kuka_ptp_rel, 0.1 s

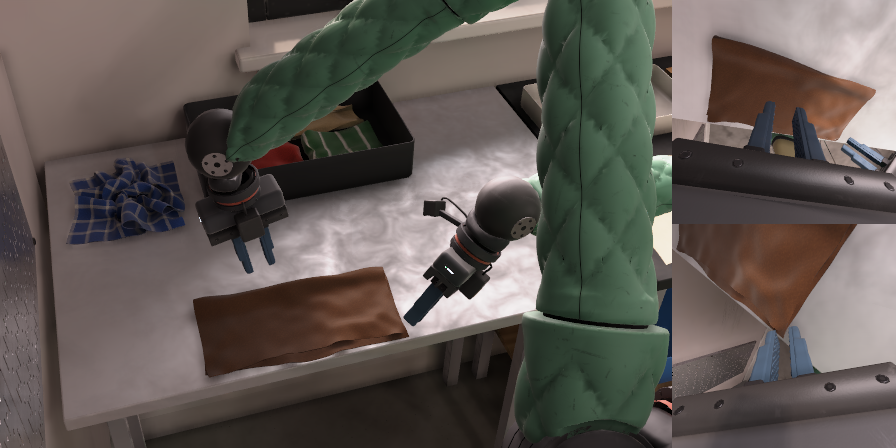R joints 80 8 -84 116 -100 63 57, 477 328 31, -13 57 -81, 74 -49 -46, 13. L joints 140 -9 125 122 53 59 -68, 528 551 111, 2 -16 -99, 28 -94 16, 22. Torso joints 550. Camera -356 519 943, 75 -7 -66, -9 -100 0

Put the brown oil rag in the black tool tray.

R: PTP_REL {A1 0.97, A2 -0.08, A3 0.05, A4 -0.20, A5 1.27, A6 0.83, A7 -3.82}
L: PTP_REL {A1 -0.35, A2 -0.27, A3 0.29, A4 -0.26, A5 -0.05, A6 -0.32, A7 -0.15}
